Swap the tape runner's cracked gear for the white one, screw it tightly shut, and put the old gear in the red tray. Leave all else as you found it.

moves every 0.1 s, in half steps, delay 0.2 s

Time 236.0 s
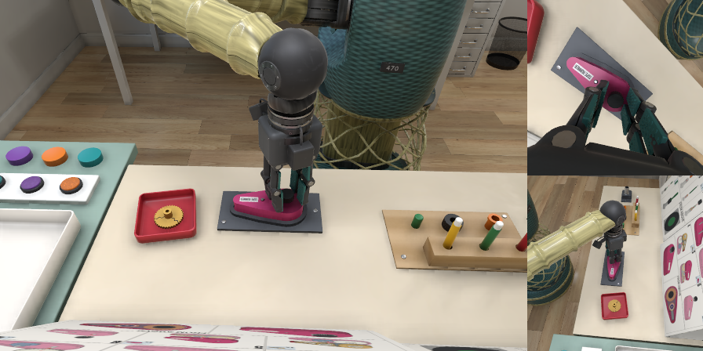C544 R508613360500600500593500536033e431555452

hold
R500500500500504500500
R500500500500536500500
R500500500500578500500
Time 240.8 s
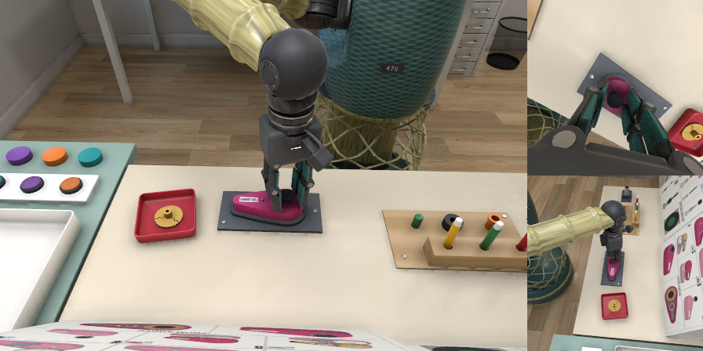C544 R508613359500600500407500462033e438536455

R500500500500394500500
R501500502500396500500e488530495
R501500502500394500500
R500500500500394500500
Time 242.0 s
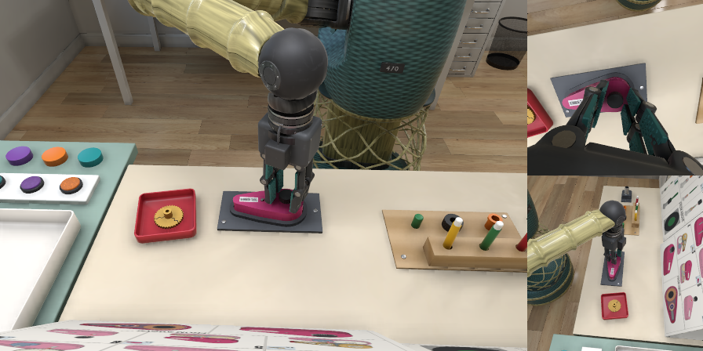C544 R508613359500600500593500463033e432552453

R502500499500422500500
R502500499500464500500
hold
hold
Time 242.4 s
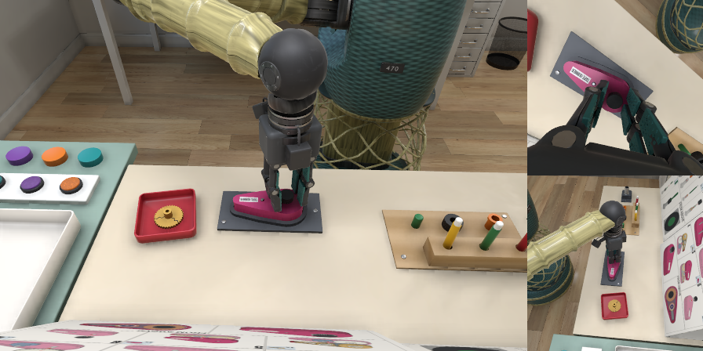C544 R508613360500600500595500532033e431555453

R500498500500502500467
hold
hold
R501500502
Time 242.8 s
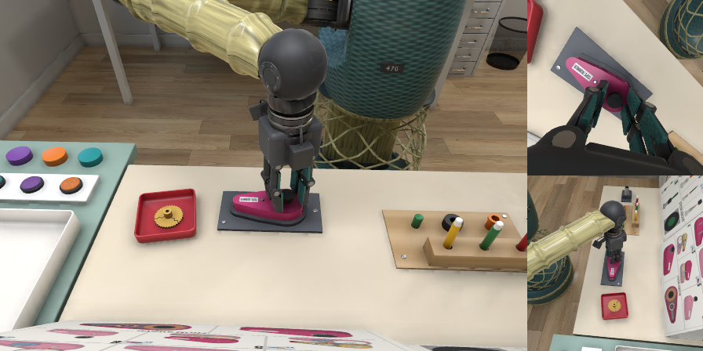C544 R508613359500600500593500536030e431555452

R501500502500504500500
R501500502500524500500
R500500500500546500500
R500500500501554502500e502496499
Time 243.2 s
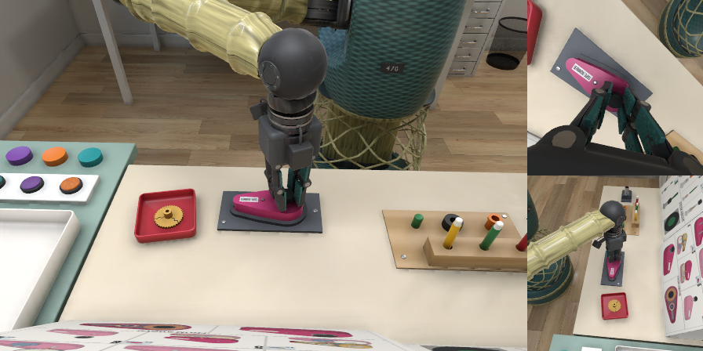C544 R508613360500600500595500532021e431555453

R500500500501560502500
R500500500500578500500
R500500500500596500500
R500500500501604502500
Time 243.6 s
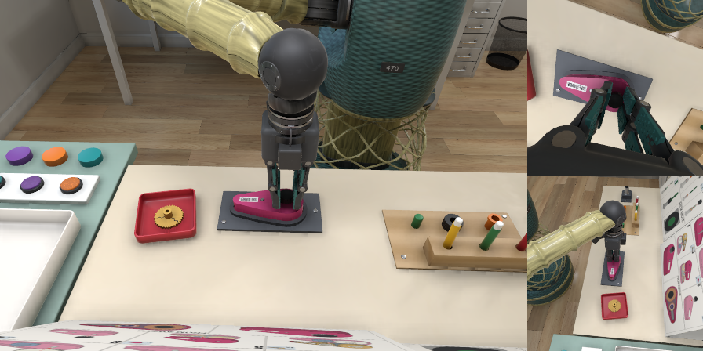C544 R508613360500600500599500489021e432554453

R500500500501606502500
R501500502500606500500e505484503
R501500502500606500500
R500500500501606502500
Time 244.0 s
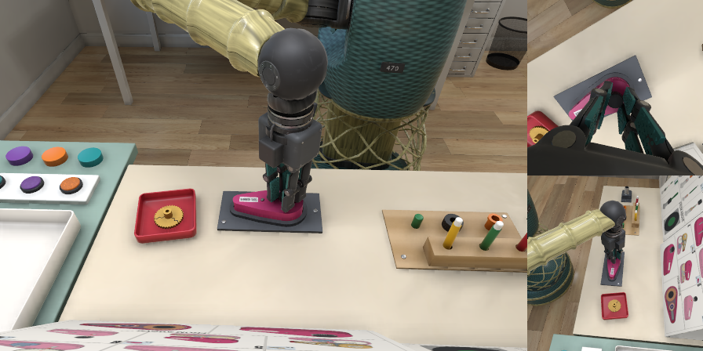C544 R508613360500600500563500423021e433549453

R502500499501606502500
R502500499500606500500
R500502500500604500500
R498502501500606500500e507484502
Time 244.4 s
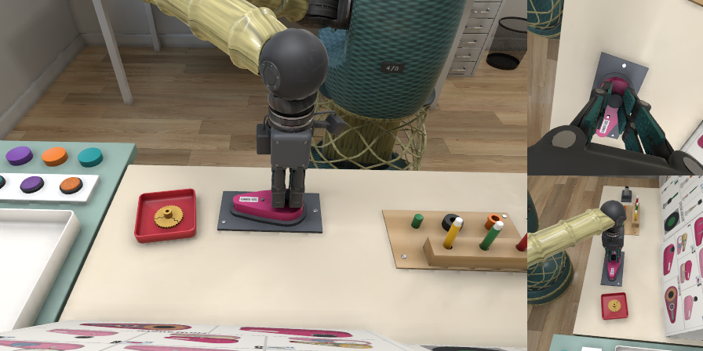C544 R508613359500600500489500401021e435545454

R500500500500606500500
R500500500500604500500
R500502500500604500500
R500502500500604500500
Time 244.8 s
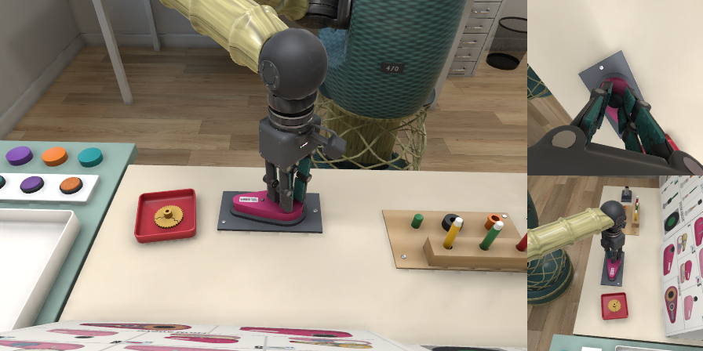C544 R508613359500600500421500438021e436540455

R500502500502606499500
R500502500502606499500
R500502500500606500500
R500502500500606500500
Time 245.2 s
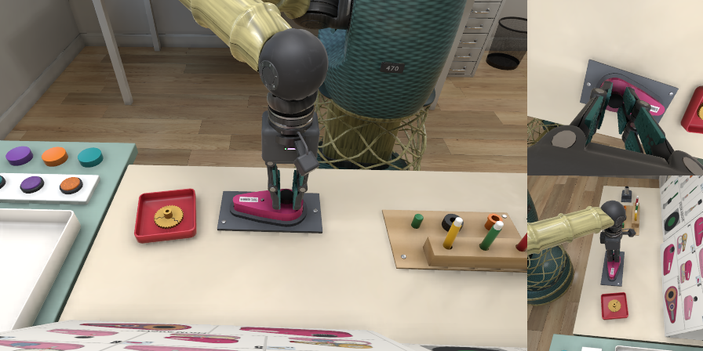C544 R508613359500600500401500512021e439534456

R500502500500606500500e518472503
R500502500501606502500
R500502500500608500500
R500502500500608500500
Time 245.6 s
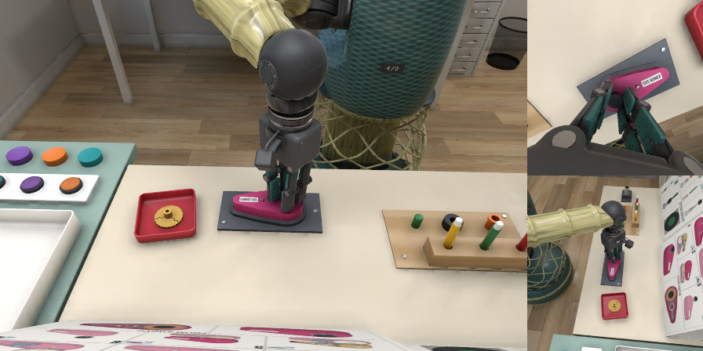C544 R508613359500600500439500579021e443527457

R500502500501610502500
R500502500501600502512
R500502500501560502500
R500502500501520502500
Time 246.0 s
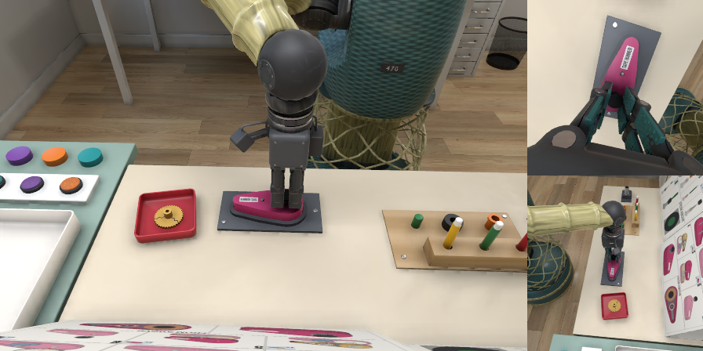C544 R508613359500600500516500599021e449518458

hold
R500498500500488500500
R500498500500448500500
R500500500500410500500
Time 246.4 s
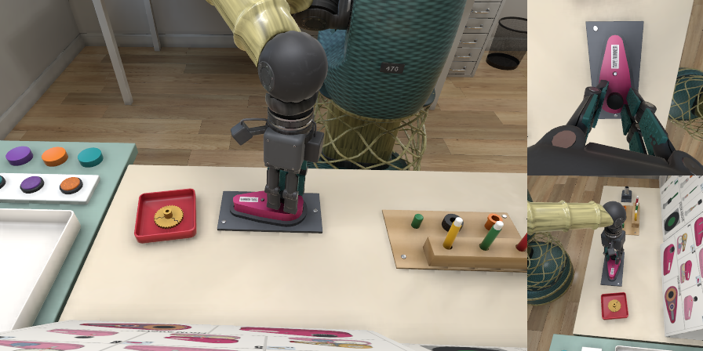C544 R508613359500600500532500595033e453515458

R500500500500392500500e462548495
R503498500499390498500
R503500500499392498500
R501500502500394500500
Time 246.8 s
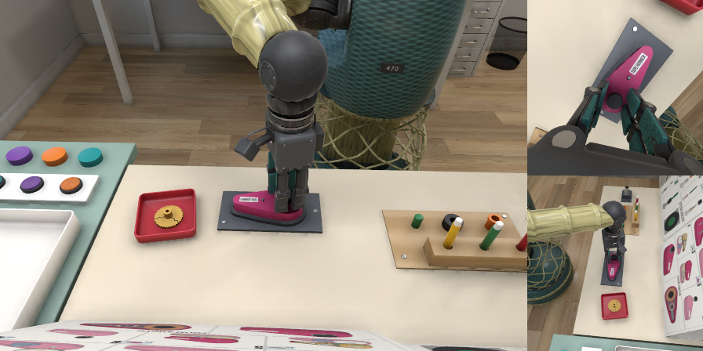C544 R508613359500600500467500594033e447521457

R500500500500394500500
R500500500500396500500
R500500500500396500500
R503498500500394500500
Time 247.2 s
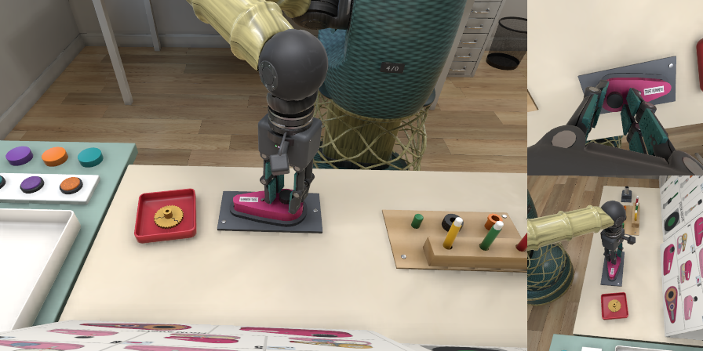C544 R508613359500600500409500542033e441530456

R501500502500394500500
R501500502500394500500
R500500500500396500500e485534494
R500498500500396500500
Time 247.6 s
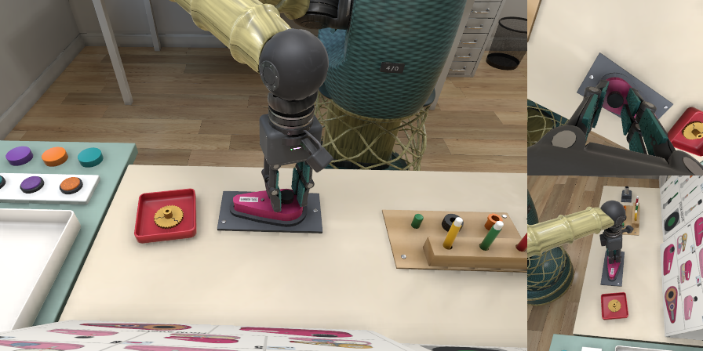C544 R508613360500600500407500465033e438536456

R500500500500394500500
R503500500500396500500
R503500500502396499500
R500500500500394500500
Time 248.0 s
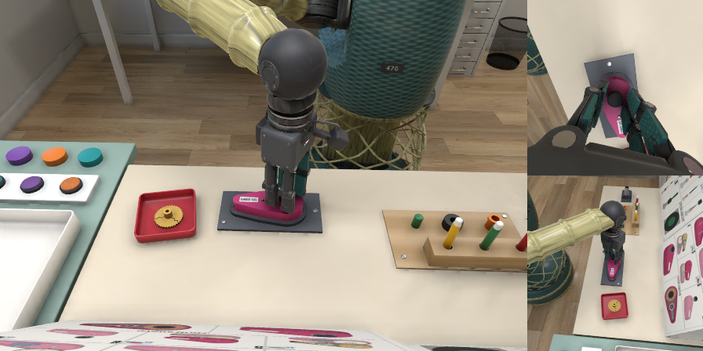C544 R507613360500600500459500409033e435542455

R500500500500394500500
R501500502500394500500
R503500500500396500500e493524495
R500500500500396500500
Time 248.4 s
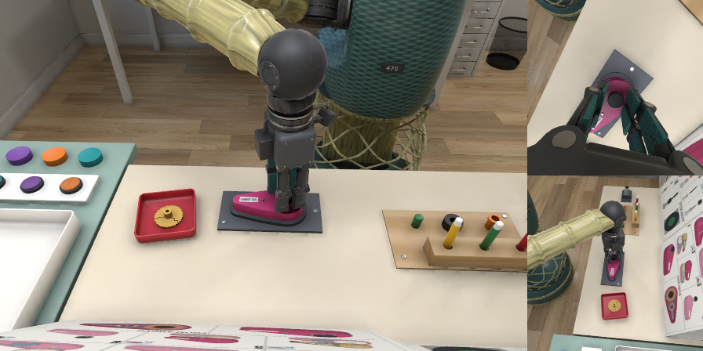C544 R507613360500600500537500407033e434547454

R500500500500396500500
R503500500500396500500
R503498500500394500500
R500500500500394500500e493526495
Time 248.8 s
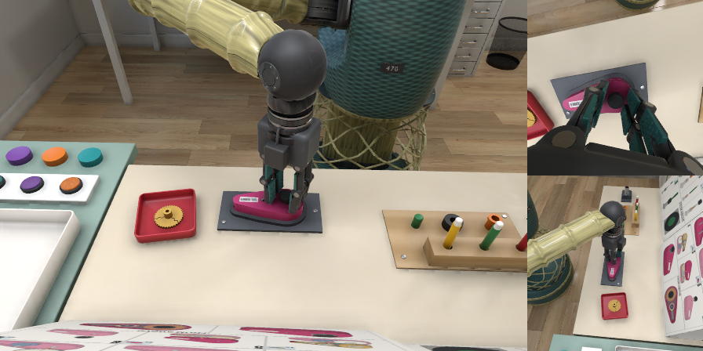C544 R508613360500600500592500461033e432551453

R500500500500402500500
R500500500500440500500
R503498500500478500500
hold
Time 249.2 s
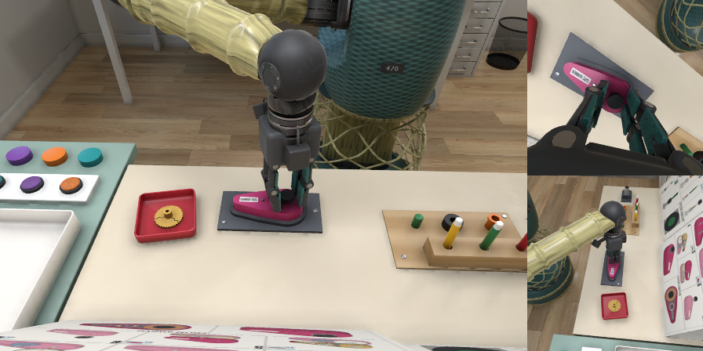C544 R507613360500600500595500532033e431556452

hold
R500500500500500500467
hold
hold
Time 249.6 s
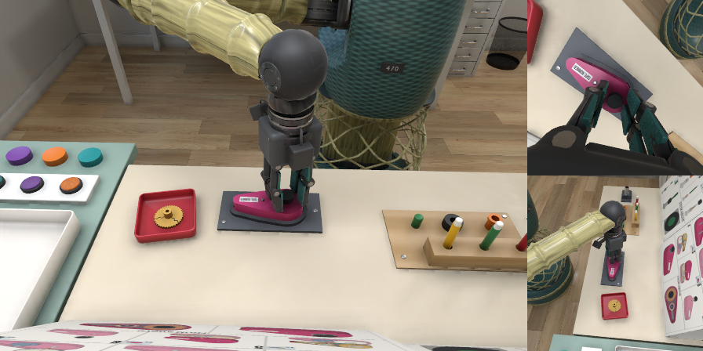C544 R508613360500600500593500536033e431556452

hold
R501500502500508500500
R501500502500546500500
R500500500500584500500
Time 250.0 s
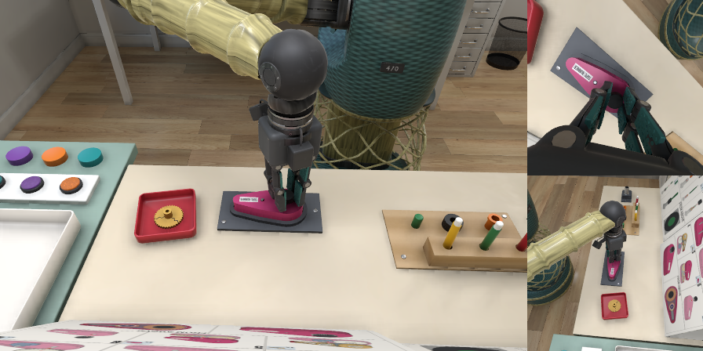C544 R508613360500600500594500535021e431556452

R500500500500600500500
R500500500500606500500
R500500500500606500500
R500500500500604500500e504486502
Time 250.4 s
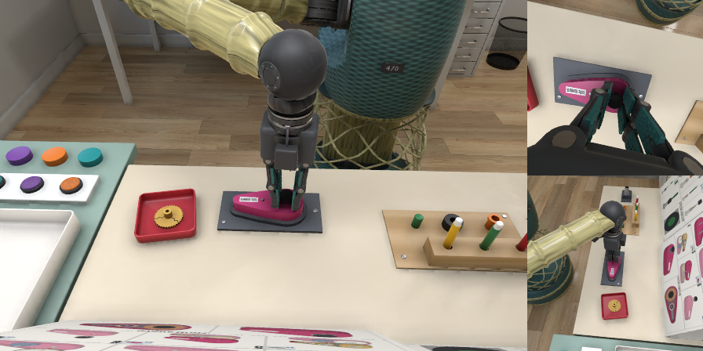C544 R508613360500600500597500475021e432553453

R500500500501606502500
R500500500501606502500
R500500500500606500500
R500500500500604500500
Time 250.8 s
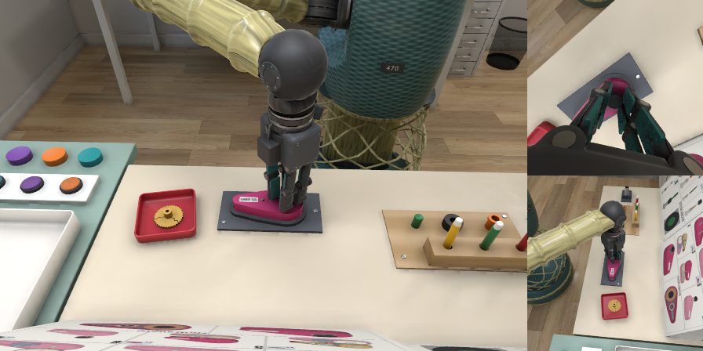C544 R508613360500600500550500413021e433549453

R500500500500606500500
R500500500501606502500e507482502
R500500500501606502500
R500500500500606500500
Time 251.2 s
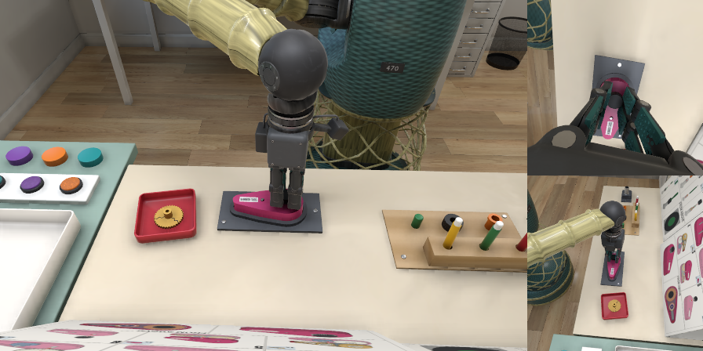C544 R508613359500600500473500404021e435544454

R500500500500606500500
R500500500500604500500
R500500500500606500500
R500500500500606500500
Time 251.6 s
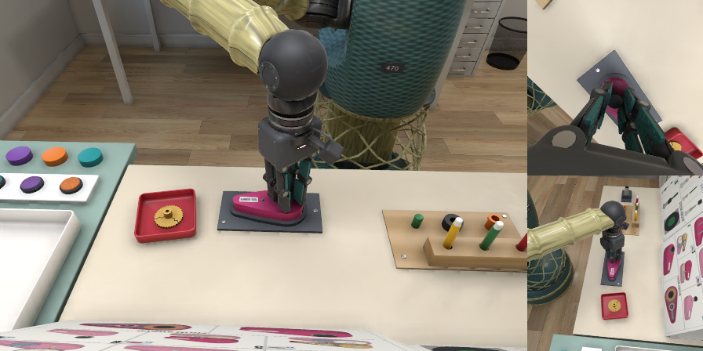C544 R508613359500600500413500451021e436539455

R500500500500604500500
R501500502501604502500
R501500502501604502500e515474503
R500500500500606500500
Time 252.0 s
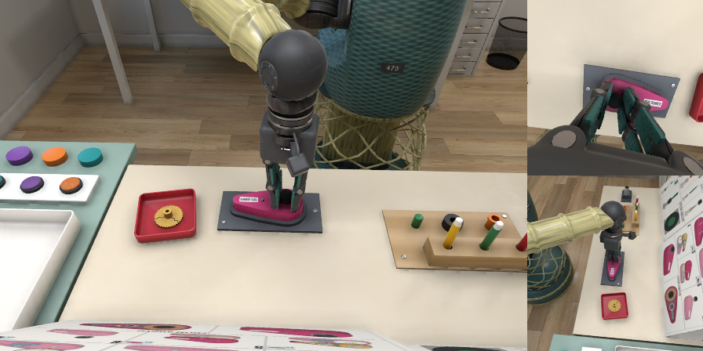C544 R508613359500600500404500528021e440533456

R500500500500606500500
R500500500501608502500
R500500500501610502500
R500502500500610500500
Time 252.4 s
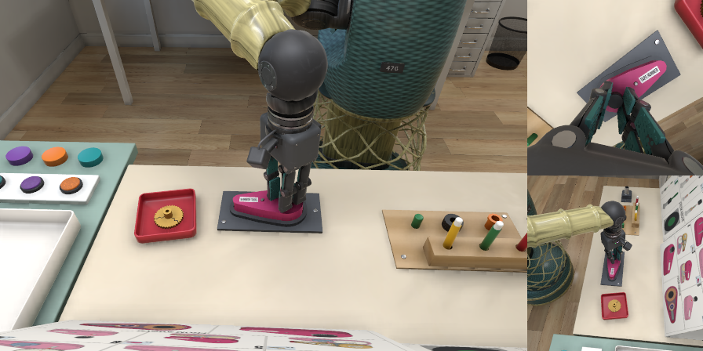C544 R508613359500600500452500588021e443526457

R500502500500606500512
R500502500501570502500
R500500500501526502500
hold
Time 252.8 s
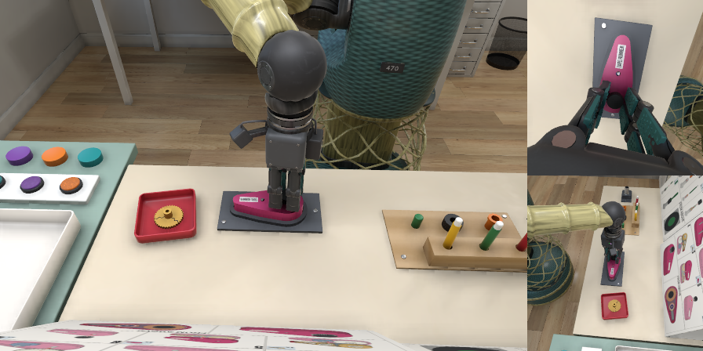C544 R508613359500600500528500596033e450517458

R500498500500494500500
R502498499500458500500
R503500500500416500500
R501500502500394500500
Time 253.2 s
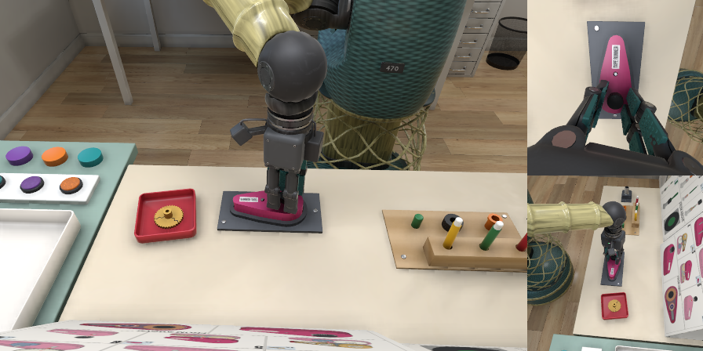C544 R507613359500600500528500596033e451516458

R500500500500390500500
R500498500500392500500e468546496
R501500502500392500500
R500502500500394500500
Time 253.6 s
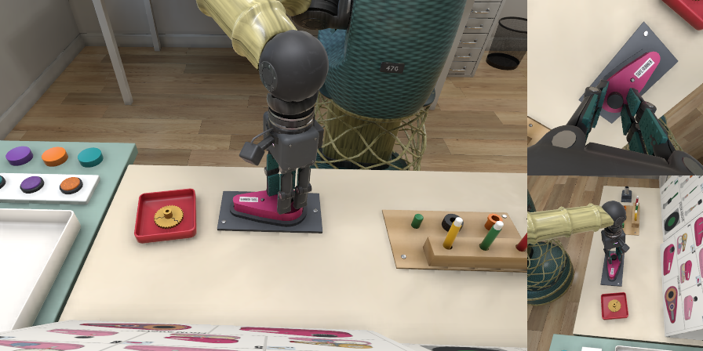C544 R508613359499600500453500588033e446523457

R502500499500396500500
R503498500502396499500
R501500502502394499500
R500500500499394498500
